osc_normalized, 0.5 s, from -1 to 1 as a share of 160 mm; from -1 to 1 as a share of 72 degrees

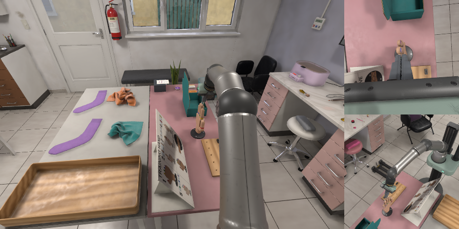R 789 -112 284, 42 3 -91, 0 -100 -3, 0. Camera 19 142 793, 78 -7 -62, -9 -100 0

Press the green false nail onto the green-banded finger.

[-0.004, 0.015, -0.025, 0.000, 0.000, 0.000, 0.99]
